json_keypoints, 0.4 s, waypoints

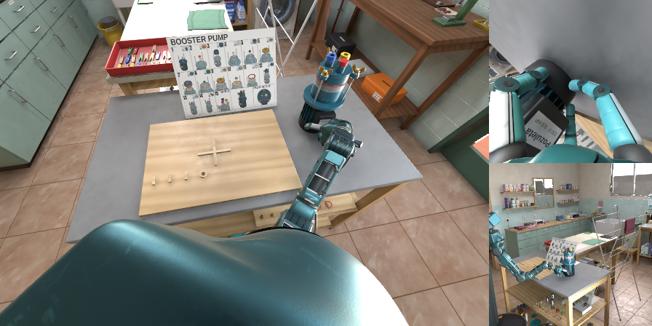R 677 75 24, 50 45 -74, -85 40 -33, 57, tips 0 -49 153, 5 3 151, -48 28 156. Base. Head 34 57. Camera 84 36 590, 45 31 -84, 56 -83 0
{"arm": {"points": [617.2, 20.9, 112.5, 710.2, 59.0, 36.5, 644.7, 90.1, 10.9], "thumb": [0.0, -49.0, 153.3], "index": [5.3, 3.0, 151.0], "middle": [-47.7, 27.5, 156.4]}, "base": [0.0, 0.0, 0.000], "head": [0.600, 0.999]}

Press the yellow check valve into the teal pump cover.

{"arm": {"points": [612.3, 15.8, 112.5, 703.7, 55.5, 36.7, 643.4, 84.6, 12.6], "thumb": [0.0, -43.8, 151.0], "index": [5.1, 2.7, 150.9], "middle": [-44.4, 25.9, 156.6]}, "base": [0.3, 0.0, 0.001]}
